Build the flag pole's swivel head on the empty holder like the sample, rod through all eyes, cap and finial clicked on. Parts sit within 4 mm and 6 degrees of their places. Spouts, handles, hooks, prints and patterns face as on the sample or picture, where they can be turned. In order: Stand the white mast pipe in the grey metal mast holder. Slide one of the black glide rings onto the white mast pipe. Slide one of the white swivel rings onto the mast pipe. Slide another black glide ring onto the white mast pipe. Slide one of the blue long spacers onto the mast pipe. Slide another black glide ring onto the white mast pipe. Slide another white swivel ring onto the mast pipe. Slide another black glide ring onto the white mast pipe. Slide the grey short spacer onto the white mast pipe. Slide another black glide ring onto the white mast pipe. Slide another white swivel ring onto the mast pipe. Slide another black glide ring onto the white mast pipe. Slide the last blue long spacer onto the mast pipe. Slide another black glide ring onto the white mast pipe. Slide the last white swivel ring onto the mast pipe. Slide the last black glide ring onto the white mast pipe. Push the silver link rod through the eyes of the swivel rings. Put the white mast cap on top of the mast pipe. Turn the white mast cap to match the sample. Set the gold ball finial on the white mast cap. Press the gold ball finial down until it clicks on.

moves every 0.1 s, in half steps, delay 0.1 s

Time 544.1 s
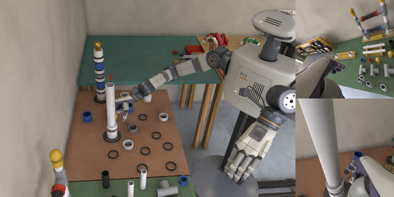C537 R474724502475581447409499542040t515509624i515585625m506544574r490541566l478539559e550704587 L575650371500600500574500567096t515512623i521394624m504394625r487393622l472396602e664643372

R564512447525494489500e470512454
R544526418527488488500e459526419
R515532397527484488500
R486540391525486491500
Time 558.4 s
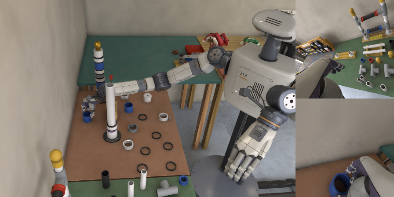C537 R426744527483597483425499566029t515516625i515577626m506544571r490540563l479539556e530702553 L575650371500600500574500567096t515512623i521394624m504394625r487393622l472396602e664643372

Rm500500497r500500497l501500498
Rm500500497r500500497l500500498
R500498500
R500484500500498500500m500500497r500501497l500500498
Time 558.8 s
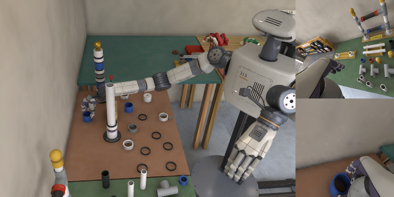C537 R426744527483597483425499566029t515516625i515577626m506544568r490540560l479539554e530702553 L575650371500600500574500567096t515512623i521394624m504394625r487393622l472396602e664643372

R502462498500496500500
R507432495498490500500m500500497l500501498e495486527
R517410490498488500500e494482535
R524394483498486500500t501509499m500501498r499501499
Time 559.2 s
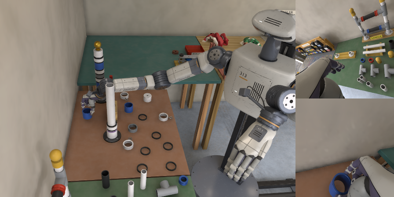C537 R428732526484597481421499561029t515516625i515577626m506544565r491541558l479540552e529699557 L575650371500600500574500567096t515512623i521394624m504394625r487393622l472396602e664643372

R531392476500486500500
R533390472500484500500m500501498l500501499
R534394469502484498500r500501499
R530390470500482498500
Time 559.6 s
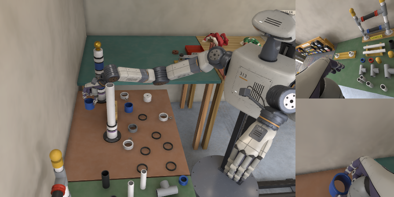C537 R435708519486597480415499552030t515516625i515577626m506545563r490542557l478541551e527695560 L575650371500600500574500567096t515512623i521394624m504394625r487393622l472396602e664643372

R530390470500480498500
R527390472500478500500
R524390471500476500500e477454493
R524390471500472500500
